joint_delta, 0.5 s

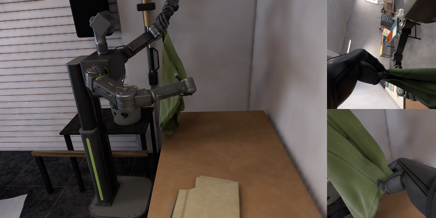R joints 81 48 -81 82 143 -65 -11, 512 -105 376, -59 55 -59, 65 75 5, 0, tips 15 41 100, 17 53 105, 4 52 105, -10 48 102, -23 49 92. L joints 117 31 -69 81 149 -75 -75, 425 -3 686, 27 -57 -78, 69 68 -26, 0, tips 14 -39 102, 16 -48 106, 4 -43 104, -10 -41 102, -23 -42 92. Torso joints 804. Base. Camera 637 -1392 888, -16 89 -43, 99 14 -8

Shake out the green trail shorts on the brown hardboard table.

R531552513564450569519500t500510495i500489496m500495498r500501500l500501500 L542583449564489552662500t501486493i500513495m500504498r500499500l500500500
